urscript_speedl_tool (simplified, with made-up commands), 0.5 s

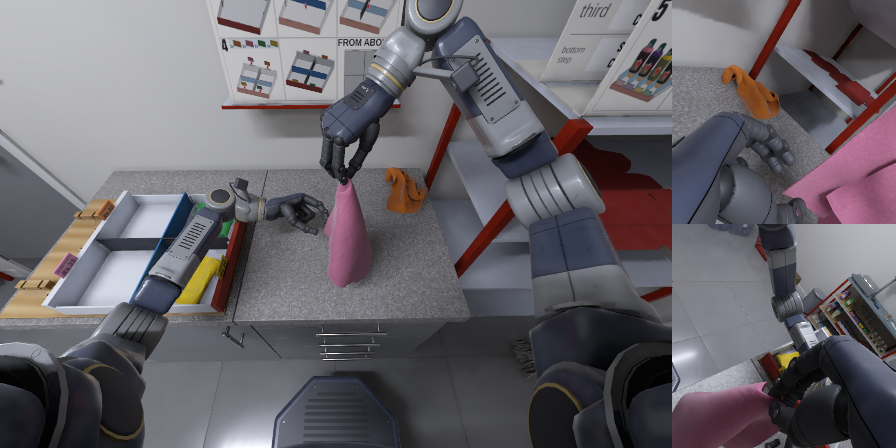R 18 281 328, -8 100 -5, -85 -10 -53, 0, tips 17 43 122, 23 56 125, 6 53 124, -10 43 56, -22 41 51. L -43 492 382, 79 34 -51, -55 0 -84, 32, tips 15 -24 124, 24 -70 125, 6 -71 125, -10 -41 66, -21 -39 59. Base. Head 0 52. Camera 634, 0 79 61, 100 0 0

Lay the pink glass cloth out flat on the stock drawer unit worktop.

right: speedl(in_tool([0.000, 0.000, 0.000, 0.00, 0.00, 0.00]), a=5)
right: rq_move(255)
right: set_thumb([0.000, 0.000, 0.000])
right: set_index([0.000, 0.000, 0.000])
right: set_middle([0.000, 0.000, 0.000])
right: set_ring([0.000, 0.000, 0.000])
right: set_little([0.000, 0.000, 0.000])
left: speedl(in_tool([0.000, -0.005, 0.051, 0.00, 0.00, 0.00]), a=5)
left: rq_move(200)
left: set_thumb([0.001, -0.009, -0.003])
left: set_index([0.000, 0.008, -0.002])
left: set_middle([0.000, 0.009, -0.002])
left: set_ring([0.000, 0.000, -0.003])
left: set_little([0.000, -0.001, -0.003])
set_base([0.000, 0.000, 0.000])
set_head([0.00, 0.00])
